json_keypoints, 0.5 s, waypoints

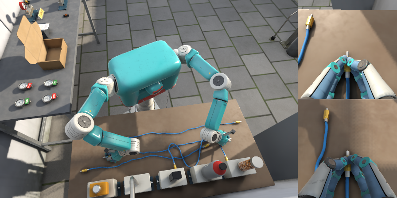R 360 -430 20, -26 -71 -66, -51 68 -53, 7, tips 0 -4 122, 6 0 123, 0 16 122, -15 0 122. L 607 253 21, 26 71 -65, 82 19 54, 6, tips 0 4 124, 6 0 127, 0 -16 122, -16 0 123. Base. Camera 646 -306 1036, -44 23 -87, 47 88 0
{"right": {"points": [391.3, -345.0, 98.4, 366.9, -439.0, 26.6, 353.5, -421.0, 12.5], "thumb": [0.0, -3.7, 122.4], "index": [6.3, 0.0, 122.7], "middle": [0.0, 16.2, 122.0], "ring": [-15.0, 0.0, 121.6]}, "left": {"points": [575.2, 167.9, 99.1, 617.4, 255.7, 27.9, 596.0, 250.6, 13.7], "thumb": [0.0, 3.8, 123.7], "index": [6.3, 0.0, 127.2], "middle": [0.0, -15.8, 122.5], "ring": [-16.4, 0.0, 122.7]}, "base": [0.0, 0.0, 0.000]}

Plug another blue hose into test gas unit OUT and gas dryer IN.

{"right": {"points": [377.5, -338.2, 120.8, 351.3, -429.8, 47.2, 341.2, -416.2, 36.6], "thumb": [0.0, 12.7, 111.3], "index": [-16.9, 0.0, 105.5], "middle": [1.0, -5.8, 109.0], "ring": [5.0, 1.0, 109.6]}, "left": {"points": [560.7, 172.8, 120.5, 600.2, 259.8, 47.3, 583.8, 255.9, 36.5], "thumb": [0.0, -12.6, 112.6], "index": [-24.0, 0.0, 107.1], "middle": [0.0, 4.5, 110.4], "ring": [4.9, 0.0, 110.7]}, "base": [-0.1, 0.0, -0.001]}
